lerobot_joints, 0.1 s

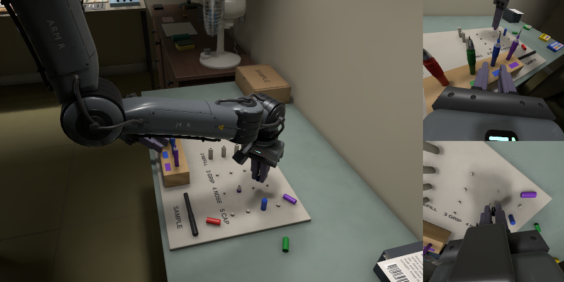R joints 0 2 -7 81 -25 -76 -14, 425 -164 849, 6 8 -99, 71 -70 -1, 13. L joints -22 24 -68 81 38 18 -167, 180 4 863, 76 -55 -34, -58 -81 0, 25. Torso joints 638. Base. Camera 176 -724 1409, 17 78 -60, 98 -20 0
{"right_j1.pos": 0.2, "right_j2.pos": 1.7, "right_j3.pos": -7.0, "right_j4.pos": 81.2, "right_j5.pos": -24.7, "right_j6.pos": -75.8, "right_j7.pos": -14.2, "right_grip.pos": 13, "left_j1.pos": -21.5, "left_j2.pos": 23.5, "left_j3.pos": -67.9, "left_j4.pos": 81.2, "left_j5.pos": 37.5, "left_j6.pos": 17.7, "left_j7.pos": -167.0, "left_grip.pos": 26, "t1.pos": 638.3, "forward.pos": 0.0, "left.pos": 0.0, "turn_left.pos": 0.0}

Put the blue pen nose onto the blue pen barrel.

{"right_j1.pos": -13.0, "right_j2.pos": -1.9, "right_j3.pos": 1.0, "right_j4.pos": 94.4, "right_j5.pos": -34.4, "right_j6.pos": -62.3, "right_j7.pos": -13.9, "right_grip.pos": 9, "left_j1.pos": -21.5, "left_j2.pos": 23.5, "left_j3.pos": -67.9, "left_j4.pos": 81.2, "left_j5.pos": 37.5, "left_j6.pos": 17.7, "left_j7.pos": -166.9, "left_grip.pos": 26, "t1.pos": 638.7, "forward.pos": 0.1, "left.pos": -0.1, "turn_left.pos": 0.0}
